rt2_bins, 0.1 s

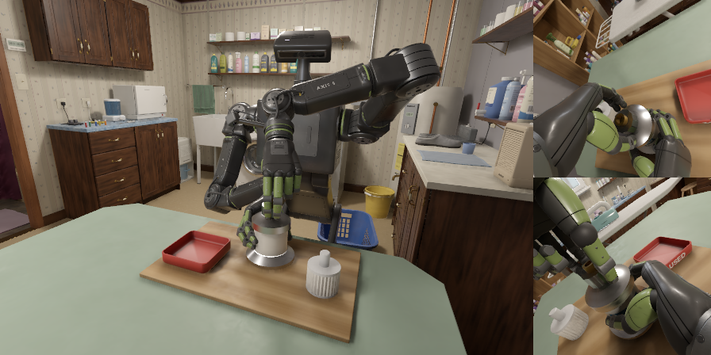R 508 75 52, 68 61 -41, 67 -74 0, 63, tips 17 9 124, 24 86 126, 7 88 125, -10 43 56, -22 42 51. L 510 75 128, 1 1 -100, -92 -38 -1, 52, tips 15 -13 124, 23 -80 126, 7 -80 126, -10 -40 65, -22 -40 57. Base. Camera 1017 256 355, -89 -34 -29, -36 93 2

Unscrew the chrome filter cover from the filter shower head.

0 128 128 128 128 128 128 128 128 128 128 128 128 128 128 128 128 128 128 128 128 128 128 128 128 128 127 130 86 118 128 128 128 128 128 128 128 128 128 128 128 129 128 128 128 128 128 128
